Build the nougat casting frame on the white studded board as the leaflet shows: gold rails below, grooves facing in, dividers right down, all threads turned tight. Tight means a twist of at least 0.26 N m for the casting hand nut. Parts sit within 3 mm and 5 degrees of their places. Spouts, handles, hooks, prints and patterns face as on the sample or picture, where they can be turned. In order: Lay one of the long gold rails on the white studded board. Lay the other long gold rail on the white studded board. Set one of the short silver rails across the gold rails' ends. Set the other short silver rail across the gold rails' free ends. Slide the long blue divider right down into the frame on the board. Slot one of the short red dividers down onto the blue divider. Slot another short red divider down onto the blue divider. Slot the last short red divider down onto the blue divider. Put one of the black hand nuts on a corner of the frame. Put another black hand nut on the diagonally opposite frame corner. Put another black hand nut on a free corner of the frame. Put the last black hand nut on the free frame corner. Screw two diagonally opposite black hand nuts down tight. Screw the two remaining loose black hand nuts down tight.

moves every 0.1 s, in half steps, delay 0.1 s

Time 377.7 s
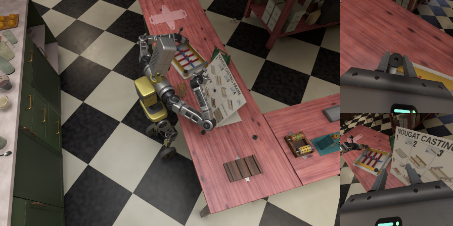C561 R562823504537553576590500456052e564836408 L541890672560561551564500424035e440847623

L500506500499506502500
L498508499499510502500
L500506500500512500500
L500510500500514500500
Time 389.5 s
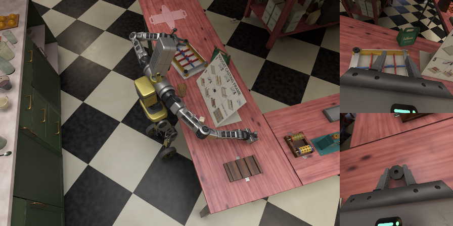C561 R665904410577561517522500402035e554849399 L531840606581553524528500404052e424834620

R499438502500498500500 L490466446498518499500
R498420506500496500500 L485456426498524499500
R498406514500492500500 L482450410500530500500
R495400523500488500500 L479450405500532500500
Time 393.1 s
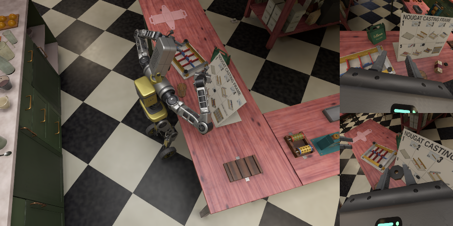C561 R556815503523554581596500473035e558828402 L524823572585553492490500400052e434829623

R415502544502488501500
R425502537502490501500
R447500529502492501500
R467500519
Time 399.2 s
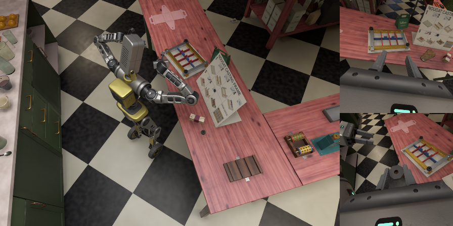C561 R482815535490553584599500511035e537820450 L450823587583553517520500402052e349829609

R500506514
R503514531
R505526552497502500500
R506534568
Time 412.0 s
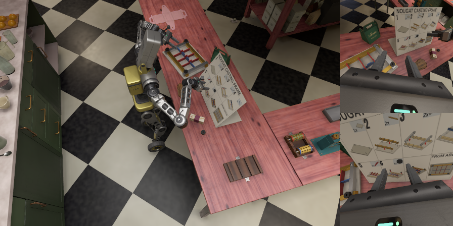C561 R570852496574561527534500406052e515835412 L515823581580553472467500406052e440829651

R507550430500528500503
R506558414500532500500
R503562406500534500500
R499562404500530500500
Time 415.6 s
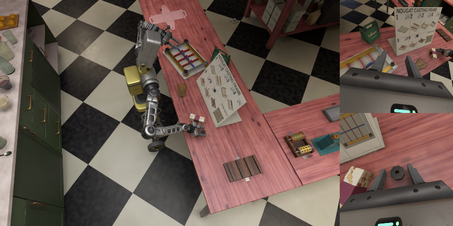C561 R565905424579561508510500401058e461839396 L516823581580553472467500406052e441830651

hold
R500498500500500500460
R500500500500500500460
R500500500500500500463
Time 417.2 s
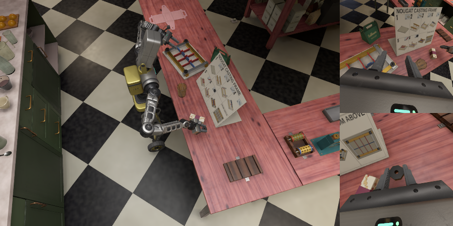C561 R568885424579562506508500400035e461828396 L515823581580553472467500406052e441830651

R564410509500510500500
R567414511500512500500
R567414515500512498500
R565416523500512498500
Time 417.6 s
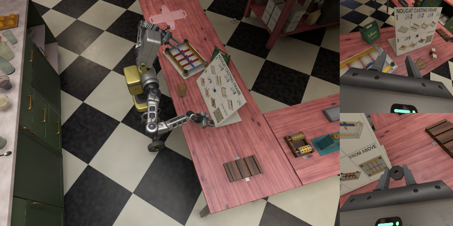C561 R581866426578562500500500400035e474831396 L515823581580553472467500406052e441830651

R560416534500510498500
R548420552498508500500
R537426567
R522438580
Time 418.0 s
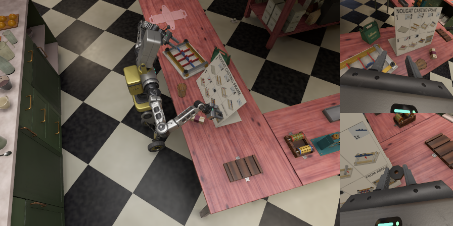C561 R593849435578562495494500400035e495835400 L515823581580553472467500406052e441830651

R510448591
R495460600500498498500
R484472605500494498500
R476480605500492500500e557494540 Le498500500
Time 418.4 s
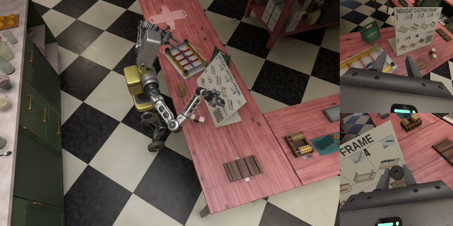C561 R594838455579561496495500400035e511837409 L516823581580553472467500406052e441830651

R472484604500492500500
R472484606500492500500
R472486606500492500500
R470488606500490502500
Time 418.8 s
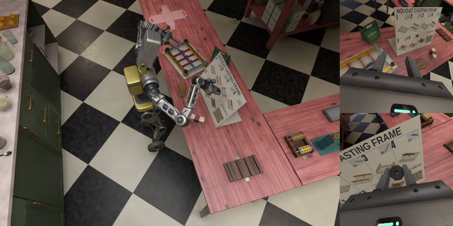C561 R588834478579561500501500400035e524835420 L515823581580553472467500406052e441830651

R470488606502490500500
R470486606502492500500
R472486606500492500500e544470581
R472488606500490500500e533456577
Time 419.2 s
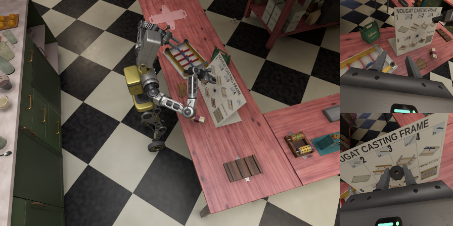C561 R582832501579562506507500400035e535831437 L515823581580553472467500406052e441830651

R472490606500490500500e523448570
R474496606500490500500e519452576
R478502609500488500500
R484514609502486500500
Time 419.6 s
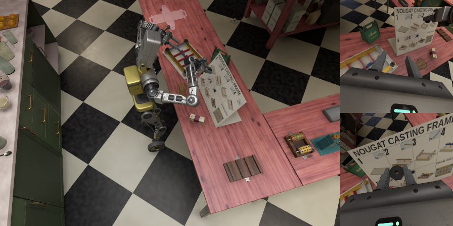C561 R576830524578562511514500401035e540822453 L515823581580553472467500406052e440830651

R488522607502484500500
R494530606500482500500
R497540604500482500500
R503548600500482500500
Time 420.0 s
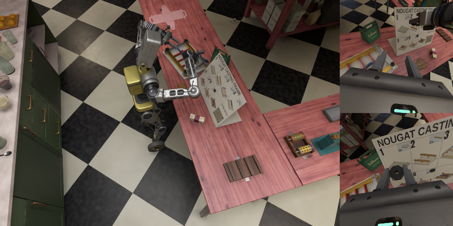C561 R574835547576562520526500403035e542823470 L515823581580553472467500406052e440830651

R507556597500480500500
R514564591502478500500
R516568585502478498500
R518572582500478498500
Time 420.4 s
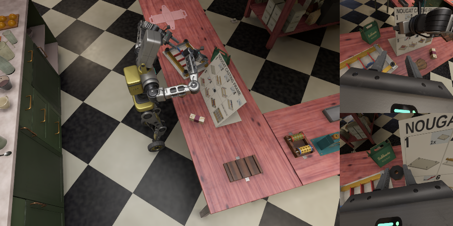C561 R576848568572562531539500408035e542830482 L515823581580553472467500406052e440830651

R518572582500478500500
R518574582502478500500
R518574582502478500500
R519576578500480500500
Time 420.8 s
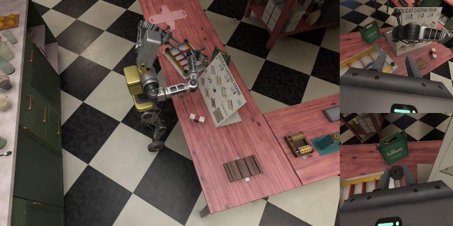C561 R580864586566562542553500415035e540839493 L515823581580553472467500406052e440830651

R517580571500482500500
R512580551502486498500
R510576529502490498500
R505558512
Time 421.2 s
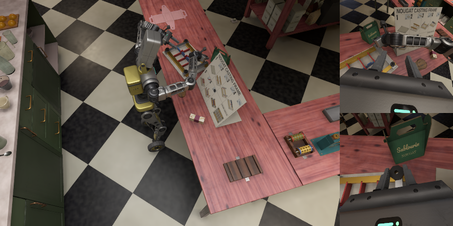C561 R582880599561561550563500422035e536848501 L515823581580553472467500406052e440830651

R502538504
R500520500
R502508498
R502502498
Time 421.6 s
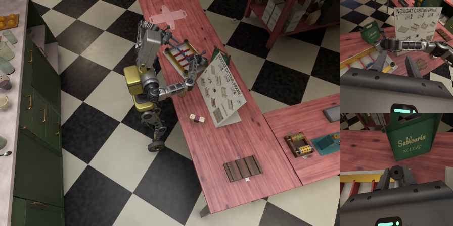C561 R583888600561561551564500423035e535850502 L515823581580553472467500406052e440830651

hold
hold
E502500
E518505
E548514
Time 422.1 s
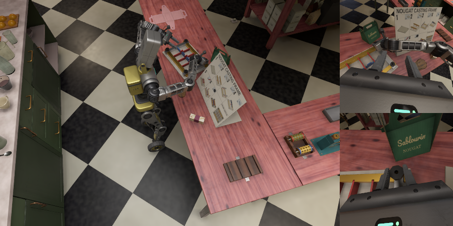C561 R583888600561561551564500423035e535850502 L515823581580553472467500406052e440830651

E582524
E610533
E623537
E619535
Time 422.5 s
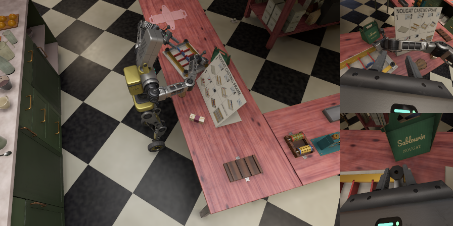C561 R583888600561561551564500423035e535850502 L515823581580553472467500406052e440830651

E597529
E562518
hold
hold
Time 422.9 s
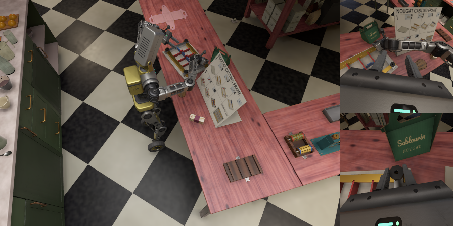C561 R583888600561561551564500423035e535850502 L515823581580553472467500406052e440830651

hold
hold
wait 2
R499504499
R499506499499500501500
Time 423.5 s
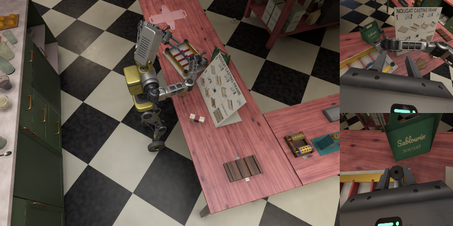C561 R583888600561561551564500423035e535851502 L515823581580553472467500406052e440830651

R500508500
R500508500
R500510500
R500508500
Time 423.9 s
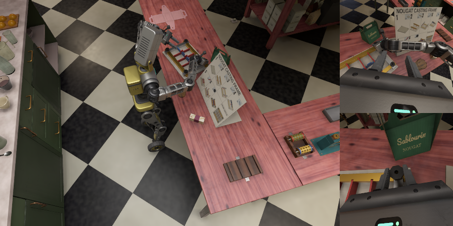C561 R583890600560562550564500423035e534851502 L515823581580553472467500406052e440830651

R500506500500506500500
R500506500500512500500
R500508500500514500500
R501508499500514500500
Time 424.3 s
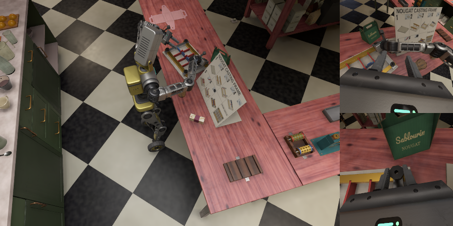C561 R583891600563562547560500420035e533852504 L515823581580553472467500406052e440830651

R501508499500514500500
R500506500500512500500
R500506500500512500500e492492515
R501504499501512499500
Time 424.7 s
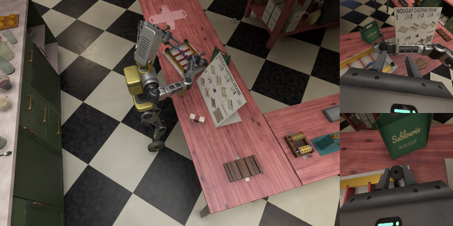C561 R583893600567562540551500414035e531852508 L515823581580553472467500406052e440829651

R500502500e498486513
R500502500500504500500e500486506
hold
hold
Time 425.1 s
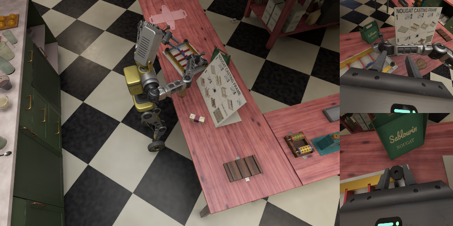C561 R583893600569562537547500412035e531850509 L515823581580553472467500406052e441830651

hold
R500504500500500500517
hold
hold
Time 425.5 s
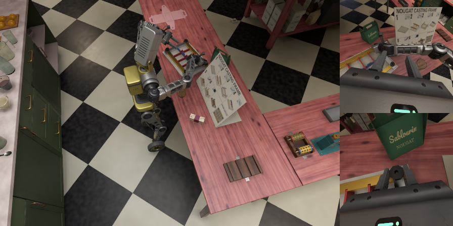C561 R583893599570562537547500412052e531850509 L515823581580553472467500406052e441830651

hold
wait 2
R500482500 L505508514501496504500
R500462500500498500500 L510520532504492510500
R496436498499496501500 L515532553505486517500
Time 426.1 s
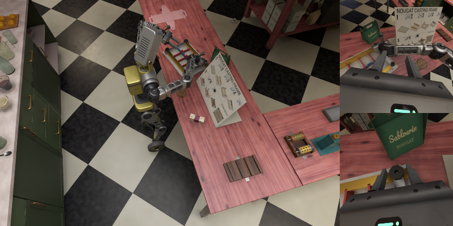C561 R583891600569562537547500412052e531848509 L516824583579555474469500405052e440830651

R490424495497494505500 L519542572506482522503
R478438490494484511500 L522550585506478524500
R465466485491474514500 L525554591506476527500
R461488481488470516500 L525554591504476529500
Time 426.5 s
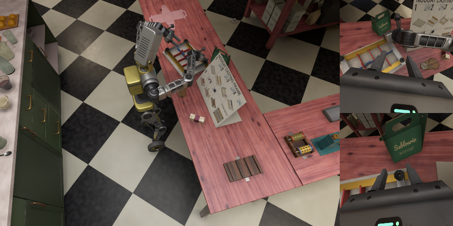C561 R580878598562567541555500416052e535841503 L520834599572568487482500402055e438833652

R459498481486468518503 L525556591504476529500
R456500481485468516500 L523558592503474530500e510500499
R457500479484468515500 L522558590503476530500e517504501
R457502479484468515500 L523556589500476530500e524508500
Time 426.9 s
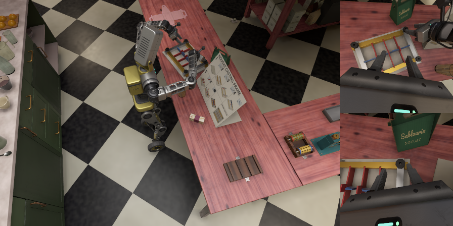C561 R570877594544577546573500431055e538839497 L526846619556583500500499400055e440834652

R457502479484470515500 L523560589498476528500e528508499
R457502476482470513500 L522560588498476528500
R457504476481468512500 L521560586496474528500
R457504476480468510500 L522562588494474529500
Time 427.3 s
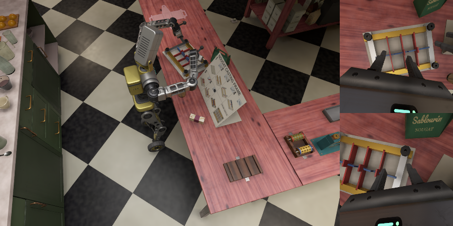C561 R561877589525586544587500450055e539838494 L530859638536593506518500402055e447836651

R459506475480470507500 L524562586493476528500
R459506475480470507500 L524562583493478525500
R460506474480470507500 L522562582493476525500
R462506475478468506500 L520558576492478524500
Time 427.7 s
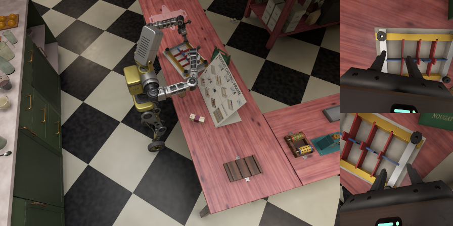C561 R552878584511593534596500471055e539837494 L535872657515599505535499406055e459838649

R462508475477468504500 L519548566492482521500
R460510474479470503500 L514532546494486514500
R460510474479470503500 L510518526498492507500
R462510472479470500500 L506508513500496503500
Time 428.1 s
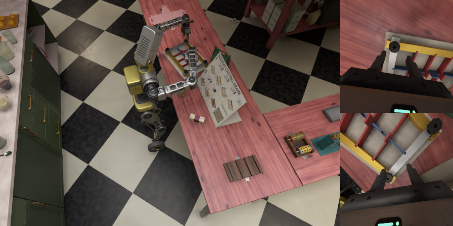C561 R544880578501598520600500494055e539835496 L538882669501600500547500412055e471838644

R463508474477470499500
R467508476480472499500 L501500501
R471506480483476499500 L501500501
R478504485487482498500
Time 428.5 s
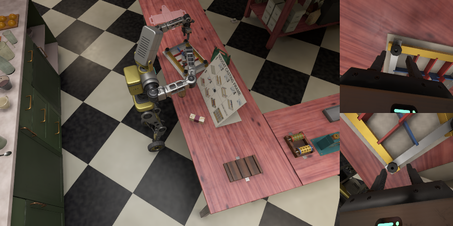C561 R536882573499600505599500516055e538834498 L538882670500600500548500412055e472838644

R488504489493488498500
hold
R499502499497498500500
hold
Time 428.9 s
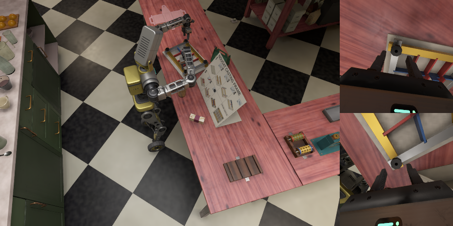C561 R534882571500600501597500524055e537834499 L539882670500600500548500412055e472838644

hold
hold
hold
R500500500500476500500 L500500500500474500500
R500500500500448500500 L500500500500448500500
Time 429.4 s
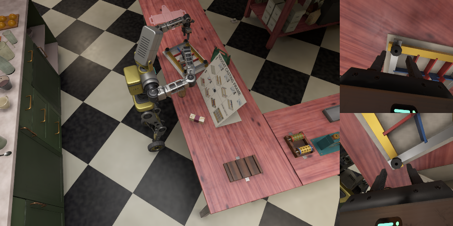C561 R534882571500600500597500526055e537834499 L539882670500600500550500413055e472838644

R500500500500424500500 L500500500500424500500
R500500500500408500500 L500500500500408500500
R500500500500400500500 L500500500500400500500
R500500500500400500500 L500500500500400500500
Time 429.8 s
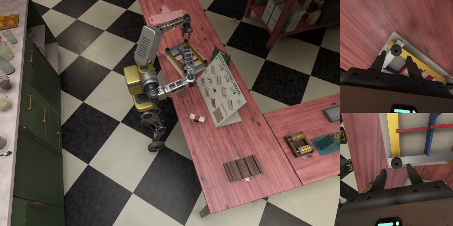C561 R534882571500600500566500575055e537834499 L539882670500600500590500456055e472839643

R500500500500400500500 L500500500500400500500
R500500500500402500500 L500500500500402500500
R500500500500416500500 L500500500500416500500
R500502500500434500500 L500504500500434500500
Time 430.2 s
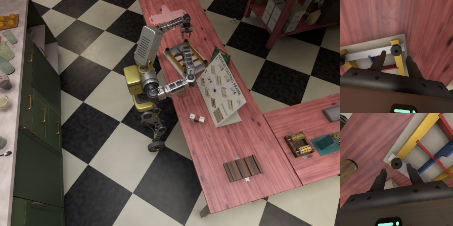C561 R534882571501600500499500600055e537834499 L539882670500600500596500527055e473839643

R500514500499462501500 L500516500500462500500
R500528500 L500528500
R501542501 L500542500
R500550503 L499550501500500500500
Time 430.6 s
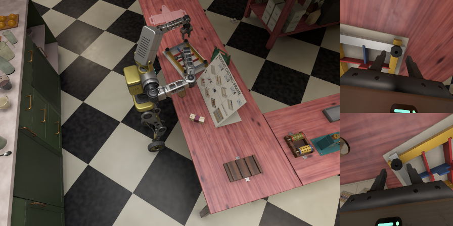C561 R534886571500600500476500597055e537836499 L539887670500600500588500548055e472842644

R500544500500502500500 L500542503
R499530501 L501530501
R500514500 L500516500
hold
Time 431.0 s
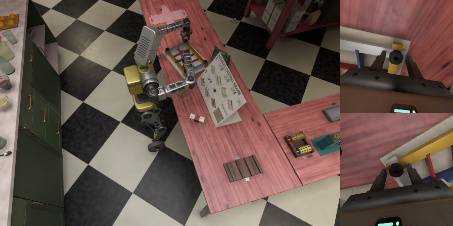C561 R534895571500600500477500597055e537840499 L539895670500600500588500548055e472845643

hold
R500500500500500500460 L500498500500500500460
R500500500500500500460 L500498500500500500460
R500500500500500500460 L500500500500500500460
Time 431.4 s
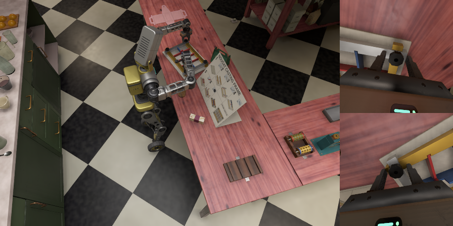C561 R534895571500600499477501597035e537840499 L538895670500600500588500548036e472845643

R499500501501500501490 L501500499500500500490
R500500503501504501490 L501500499500504500490
R500500503501526499490 L501500499500528500490
R500500503501554499500 L501500499500556500500
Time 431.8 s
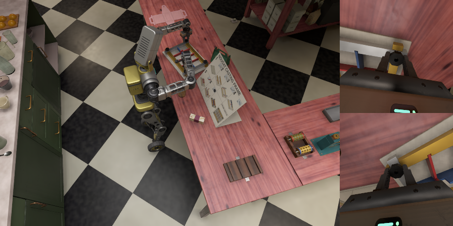C561 R534895571500600500480500598035e537840499 L538895670500600500589500545035e472845643

R500502503503582500500 L501502499500582500500
R500502503501600499500 L501502499500602500500
R500502503501608499500e499514501 L500502500500610500500
R500502503501610499500 L500502500500610500500
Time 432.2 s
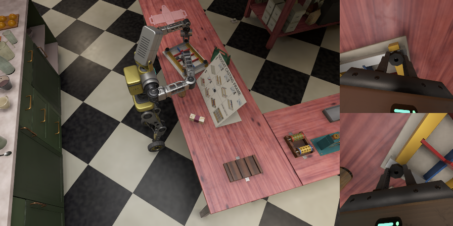C561 R534895571500600500541501591035e537841499 L539895670500600500599500483035e472844644

R501502501501610499500 L500502500500610500500
R501502501501610499500 L500502500500612500500
R501502501501610499500 L500502500500612500500
R501502501500610497500 L500502500500612500500
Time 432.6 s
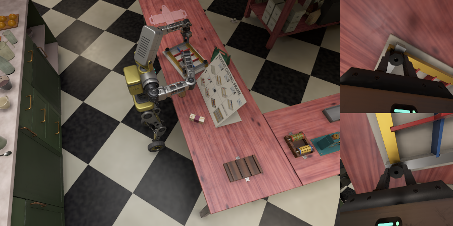C561 R534895571499600500594501533035e537843499 L539895670500600500555500416035e472843643

R500502500500610497500 L499502501500610500500
R500502500500610497500 L499502501500610500500
R500502500499610499500 L499502501500612500500
R500502500499608499500 L499502501500612500500
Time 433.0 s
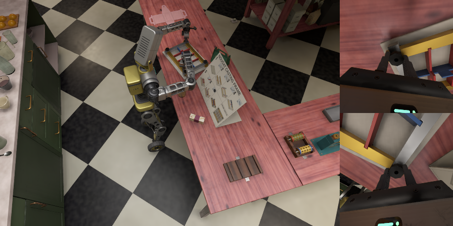C561 R534895571500600500589501454035e537844499 L539895670500600500476500403035e472843644

R500502500499608499500 L499502501500610500500
R500502500499610499500 L500502503500610500500
R499502501499610499500 L500502503500612500500
R499502501497610500500 L500502503500612500500
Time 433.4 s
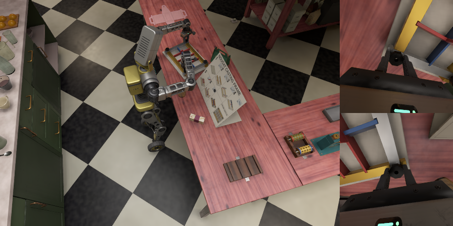C561 R534895571500600501528501404035e537845499 L539895670500600500413500451035e472843644

R499502501497608500500 L500502503500610500500
R499502501499608501500 L500502503500610500500
R499502501499610501500 L500502503500612500500
R499502501499606501500 L500502503500608500500
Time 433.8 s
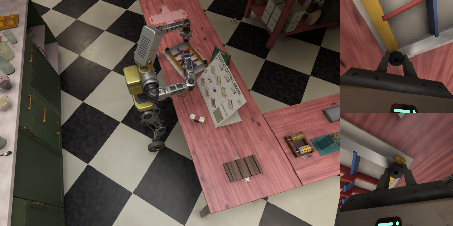C561 R534895571500600500450500413035e536847499 L538895670500600500405500531035e472842644

R499502501499592501500 L501502504500592500500
R499502501499572501500 L503502503500572500500
R499502501499540501500 L503502503500542500500
hold
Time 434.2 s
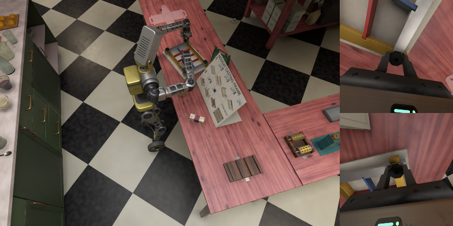C561 R534895571500600500409500457035e536848499 L538895670500600500440500580035e471842644

hold
hold
R499502501499500501515 L503502503500500500515
hold
